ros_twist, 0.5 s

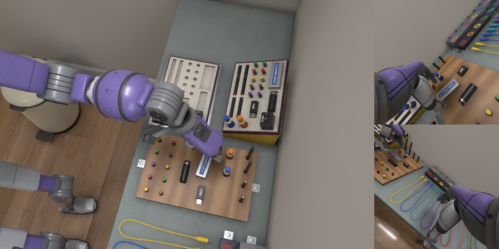R 362 -192 130, -10 0 -99, 99 0 -10, 96, tips 15 -12 123, 21 106 124, 4 106 125, -13 107 122. L 586 148 61, 3 7 -100, -90 43 0, 34, tips 15 -13 124, 15 -80 125, 6 -44 74, -10 -40 66. Base. Camera 572 -119 914, -4 37 -93, 100 7 -2

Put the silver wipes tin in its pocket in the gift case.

right_twist: {linear: {x: 0.000, y: 0.000, z: 0.000}, angular: {x: 0.00, y: 0.00, z: 0.00}}
right_gripper: {position: 0.096}
right_thumb: {thumb_x: 0.000, thumb_y: 0.000, thumb_z: 0.000}
right_index: {index_x: 0.000, index_y: 0.000, index_z: 0.000}
right_middle: {middle_x: 0.000, middle_y: 0.000, middle_z: 0.000}
right_ring: {ring_x: 0.000, ring_y: 0.000, ring_z: 0.000}
left_twist: {linear: {x: 0.005, y: -0.020, z: -0.052}, angular: {x: -0.13, y: 0.05, z: 0.26}}
left_gripper: {position: 0.034}
left_thumb: {thumb_x: 0.000, thumb_y: 0.000, thumb_z: 0.000}
left_index: {index_x: 0.000, index_y: 0.000, index_z: 0.000}
left_middle: {middle_x: 0.000, middle_y: 0.000, middle_z: 0.000}
left_ring: {ring_x: 0.000, ring_y: 0.000, ring_z: 0.000}
cmd_vel: {linear: {x: 0.000, y: 0.000}, angular: {z: 0.000}}
